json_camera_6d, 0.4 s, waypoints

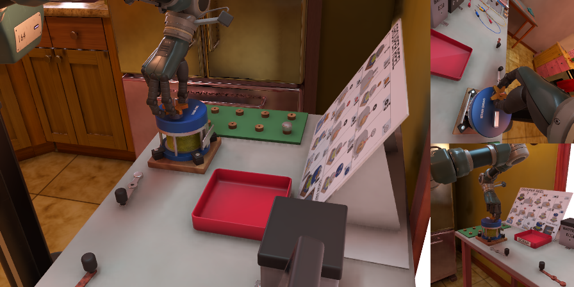R -87 -77 927, 7 85 52, -55 47 -69, 29, tips 17 25 125, 24 61 125, 6 76 125, -10 43 56, -22 41 51. Base. Camera 554, -6 -85 -52
{"arm": {"position": [-0.087, -0.077, 0.927], "rotation": [0.831, 0.242, -0.501, -0.552, 0.467, -0.691], "gripper": 0.029, "thumb": [0.017, 0.025, 0.125], "index": [0.024, 0.061, 0.125], "middle": [0.006, 0.076, 0.125], "ring": [-0.010, 0.043, 0.056], "little": [-0.022, 0.041, 0.051]}, "base": [0.000, 0.000, 0.000]}

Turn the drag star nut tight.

{"arm": {"position": [-0.092, -0.076, 0.927], "rotation": [0.443, 0.444, -0.779, -0.894, 0.281, -0.348], "gripper": 0.014, "thumb": [0.016, 0.045, 0.119], "index": [0.022, 0.054, 0.122], "middle": [0.006, 0.071, 0.124], "ring": [-0.010, 0.042, 0.056], "little": [-0.021, 0.041, 0.052]}, "base": [0.000, 0.000, 0.000]}
